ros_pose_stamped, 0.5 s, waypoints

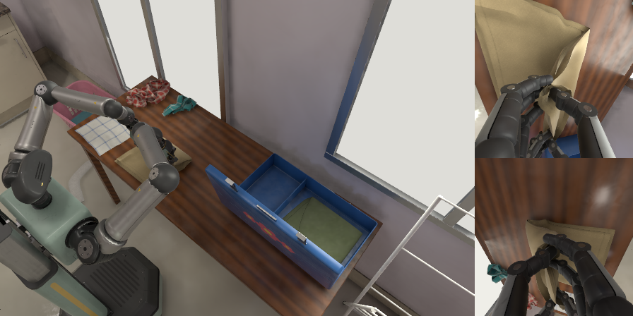R 561 -64 135, 26 6 -96, -97 -1 -26, 0, tips 0 -4 142, 23 -7 143, 0 14 147, -23 -6 144. L 567 78 137, 26 -8 -96, 96 1 26, 3, tips 0 1 142, 23 -10 144, 0 -20 147, -23 -6 146. Base. Camera -8 -921 1452, 47 37 -80, 62 -78 0
right_pose: {position: {x: 0.5613, y: -0.0639, z: 0.1354}, orientation: {x: -0.707, y: 0.695, z: -0.071, w: 0.112}}
right_gripper: {position: 0.0000}
right_thumb: {thumb_x: 0.0000, thumb_y: -0.0037, thumb_z: 0.1421}
right_index: {index_x: 0.0230, index_y: -0.0070, index_z: 0.1429}
right_middle: {middle_x: 0.0000, middle_y: 0.0140, middle_z: 0.1474}
right_ring: {ring_x: -0.0230, ring_y: -0.0056, ring_z: 0.1437}
left_pose: {position: {x: 0.5675, y: 0.0781, z: 0.1371}, orientation: {x: 0.702, y: 0.699, z: 0.068, w: 0.121}}
left_gripper: {position: 0.0029}
left_thumb: {thumb_x: 0.0000, thumb_y: 0.0006, thumb_z: 0.1423}
left_index: {index_x: 0.0230, index_y: -0.0105, index_z: 0.1437}
left_middle: {middle_x: 0.0000, middle_y: -0.0199, middle_z: 0.1465}
left_ring: {ring_x: -0.0230, ring_y: -0.0055, ring_z: 0.1458}
base: {forward: 0.0000, left: 0.0000, turn_left: 0.000}

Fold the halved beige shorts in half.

right_pose: {position: {x: 0.5654, y: -0.0639, z: 0.1328}, orientation: {x: -0.707, y: 0.695, z: -0.070, w: 0.111}}
right_thumb: {thumb_x: 0.0000, thumb_y: 0.0054, thumb_z: 0.1370}
right_index: {index_x: 0.0230, index_y: -0.0063, index_z: 0.1429}
right_middle: {middle_x: 0.0000, middle_y: 0.0027, middle_z: 0.1436}
right_ring: {ring_x: -0.0230, ring_y: -0.0083, ring_z: 0.1425}
left_pose: {position: {x: 0.5717, y: 0.0785, z: 0.1346}, orientation: {x: 0.702, y: 0.699, z: 0.066, w: 0.121}}
left_gripper: {position: 0.0000}
left_thumb: {thumb_x: 0.0000, thumb_y: -0.0137, thumb_z: 0.1336}
left_index: {index_x: 0.0230, index_y: -0.0090, index_z: 0.1431}
left_middle: {middle_x: 0.0000, middle_y: -0.0078, middle_z: 0.1425}
left_ring: {ring_x: -0.0230, ring_y: 0.0030, ring_z: 0.1413}
base: {forward: -0.0130, left: -0.0001, turn_left: 0.000}
